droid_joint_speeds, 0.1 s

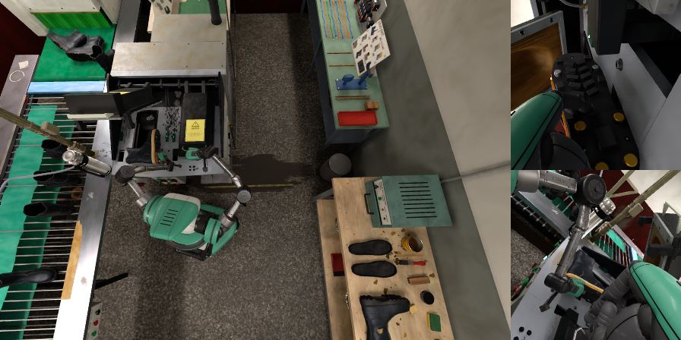R joints 125 26 -76 82 137 -73 -42, 446 69 1195, 7 26 -96, -27 94 23, 0, tips 21 44 80, 17 48 125, 7 44 74, -10 40 66, -22 38 60. L joints -37 127 11 118 35 -85 81, 460 492 825, -21 77 -60, -93 -34 -12, 82, tips 15 1 126, 24 -96 125, 7 -96 125, -10 -42 56, -22 -42 51. Torso joints 179. Base. Camera 146 -431 2448, 26 6 -96, 28 -96 1

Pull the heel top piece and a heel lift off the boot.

[0.00, 0.00, 0.00, 0.00, 0.00, 0.00, 0.00, 1.00, 0.000, 0.000, 0.000, 0.000, 0.000, 0.000, 0.000, 0.000, 0.000, 0.000, 0.000, 0.000, 0.000, 0.000, 0.000, 0.13, -0.08, -0.05, 0.05, -0.03, 0.04, -0.01, 0.30, 0.000, 0.000, 0.000, 0.000, 0.000, 0.000, 0.000, 0.000, 0.000, 0.000, 0.000, 0.000, 0.000, 0.000, 0.000, 0.000, 0.000, 0.000, 0.00]
